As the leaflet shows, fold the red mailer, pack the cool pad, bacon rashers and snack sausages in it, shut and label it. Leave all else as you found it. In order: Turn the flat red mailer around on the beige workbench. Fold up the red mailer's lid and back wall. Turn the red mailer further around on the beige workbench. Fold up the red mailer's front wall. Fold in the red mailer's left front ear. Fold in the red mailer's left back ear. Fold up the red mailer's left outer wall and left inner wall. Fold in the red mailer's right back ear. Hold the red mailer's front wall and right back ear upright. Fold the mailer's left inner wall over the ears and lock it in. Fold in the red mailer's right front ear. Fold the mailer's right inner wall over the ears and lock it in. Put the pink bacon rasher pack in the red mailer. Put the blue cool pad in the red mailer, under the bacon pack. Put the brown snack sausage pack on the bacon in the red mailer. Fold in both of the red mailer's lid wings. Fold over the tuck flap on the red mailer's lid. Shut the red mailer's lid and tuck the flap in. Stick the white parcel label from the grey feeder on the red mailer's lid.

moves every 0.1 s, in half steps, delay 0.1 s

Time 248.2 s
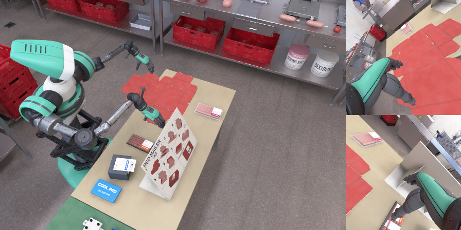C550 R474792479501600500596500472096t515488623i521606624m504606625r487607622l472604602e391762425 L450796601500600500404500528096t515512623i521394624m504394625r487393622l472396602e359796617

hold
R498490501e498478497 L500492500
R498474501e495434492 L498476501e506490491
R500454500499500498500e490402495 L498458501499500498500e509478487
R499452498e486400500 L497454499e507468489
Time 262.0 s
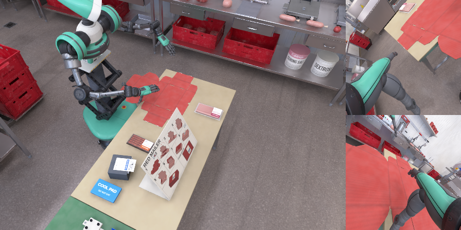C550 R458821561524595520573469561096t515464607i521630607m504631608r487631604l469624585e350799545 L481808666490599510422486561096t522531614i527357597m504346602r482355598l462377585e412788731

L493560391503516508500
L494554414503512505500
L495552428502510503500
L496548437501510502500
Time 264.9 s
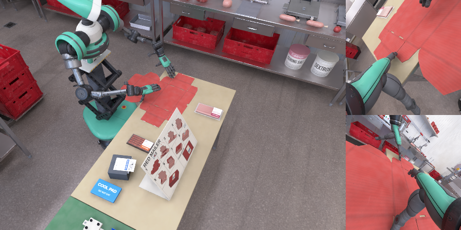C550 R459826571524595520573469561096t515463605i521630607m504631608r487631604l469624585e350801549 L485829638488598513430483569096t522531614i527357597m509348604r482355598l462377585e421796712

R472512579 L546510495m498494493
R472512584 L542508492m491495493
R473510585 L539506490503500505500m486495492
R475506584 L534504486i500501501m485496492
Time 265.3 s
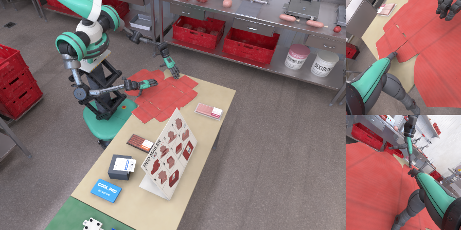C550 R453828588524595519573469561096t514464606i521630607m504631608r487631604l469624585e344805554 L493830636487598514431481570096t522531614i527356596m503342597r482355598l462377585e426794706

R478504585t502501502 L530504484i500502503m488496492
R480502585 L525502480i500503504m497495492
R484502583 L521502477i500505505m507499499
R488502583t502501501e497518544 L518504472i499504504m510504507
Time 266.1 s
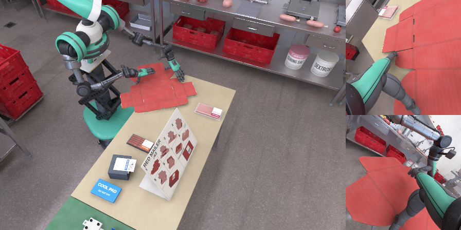C550 R448829621523595520573469561096t516465607i521630607m504631608r487631604l469624585e344811568 L502829625487598513431481569096t522531614i526358598m503344599r482355598l462377585e433792694

R519500564e542488488 L510508451i501498498m507495493
R524500561t499500499e550486490 L511504446i501498498m504496492
R532502555e557484493 L512502443i501500501m498502503r501500500
R539500551e556484507 L511502441i501502503m495503505
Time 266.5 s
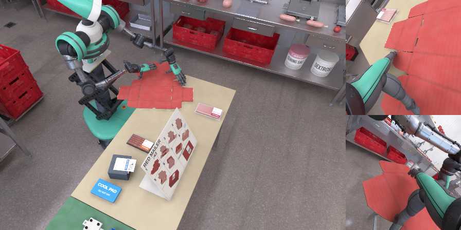C550 R453829634523595519573469561096t515464606i521630607m504631608r487631604l469624585e355808566 L504830615486598514431480569096t522531614i527354594m509340594r482355597l462377585e436790684

R545500545 L508502438i501505506m494503505r502500500
R550498542 L506504435i500506506m493502503
R556500536t500499500 L505506433i499503503m495502502r501500500
R559500529 L502506435i498502501m498501501r499500500
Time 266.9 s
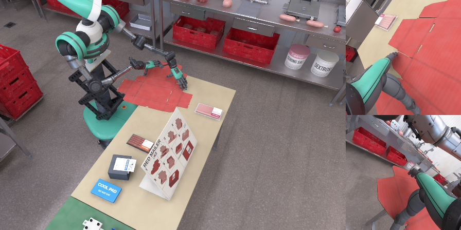C550 R463829643523595520573469561096t515464606i521630607m504631608r487631604l469624585e365805573 L506829602486598514431481569096t522531614i527358599m499343597r484355597l462377585e438785672

R549500521 L499506446i498500500m504499498
R536500513e533484508 L496506460i499499498m511495493
R520498506e521488496 L498506478i500497497m515495492
R507500503 L499504491i501497498m515496492
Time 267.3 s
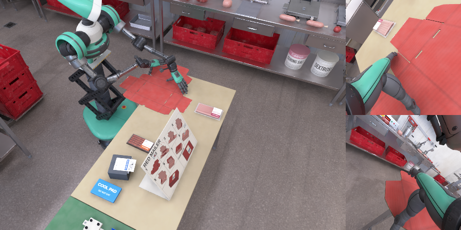C550 R471829646523595520573469561096t515463606i521630607m504631608r487631604l469624585e373801576 L506830593486598514431481569096t522531614i525356595m508340593r482355597l462377585e438782665

R493496507 L507494503i503501502m505500499
R483492515e497502495 L511482507i504503504m495502504
R482476516e499498494 L515470505i503505506m491503505
R485464514 L512464504i500502502m492502504
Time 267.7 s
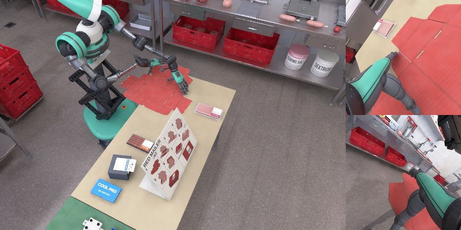C550 R469827649524595520573469561096t515463606i521630607m504631608r487631604l469624585e372802575 L508827594486598515431479569096t522531614i529357598m508343597r482355597l462377585e440780664

R491470508 L506472501i498500499
L501490502i498498497
Lm500502502
Li499499499
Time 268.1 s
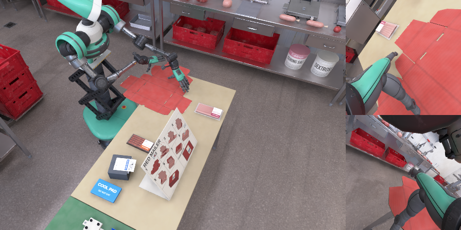C550 R468823650524595520573469561096t515463606i521630607m504631608r487631604l469624585e373801575 L509824594485598515431479569096t522531614i527357597m505345600r482355597l462377585e440778664

R501496490500498500500 L498496508499504498500m500502502
R496482437495494503500 L489486554493526497500
R490468379493488507500 L480478607490548495500
R488472345489484509500 L470474637487562494500
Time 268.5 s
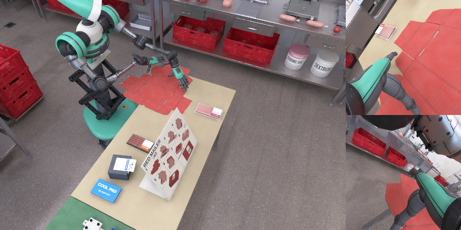C550 R467820638521596518571472564096t515463606i521630607m504631608r487631604l469624585e372799566 L507821604490599513443484581096t522531614i527357597m505347602r482355597l462377585e440784676

R487486336489482509500 L462474642487566494500
R486500334489482512500 L444480644485564495500
R486506334489482512500 L425488644483560499500
R486508334489482512500 L406498639484554501500
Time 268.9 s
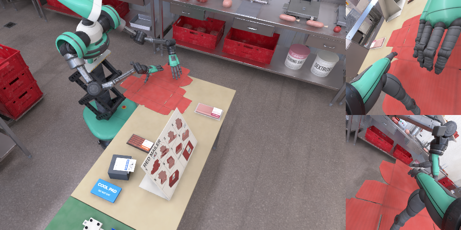C550 R464819604513598512564482575096t515463606i521630607m504631608r487631604l469624585e368793547 L496817633500600505483495599096t522531614i526357597m504347602r482355597l462377585e432790704

R486508334489484512500 L396504636485550502500
R486510334489484512500 L390512630485548502500
R487510336489484509500 L390522626483544503500e402494599
R486518350489484509500 L388544615484536505500e389500579
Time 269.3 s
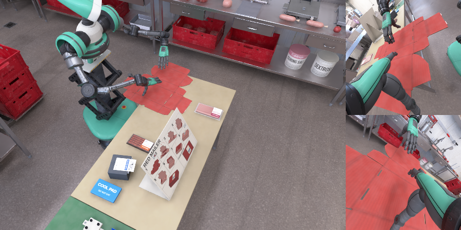C550 R461821571505600506555492583096t515463606i521630607m504631608r487631604l469624585e365785537 L474820659500600493517507598096t522531614i526357597m504347602r482355597l462377585e413790728

R488528375491486508500 L388566603484526508500e380506557
R494542426494492506500 L388584592484516508500
R498548471 L395588580485510507500
R498536497 L430562551492506505500
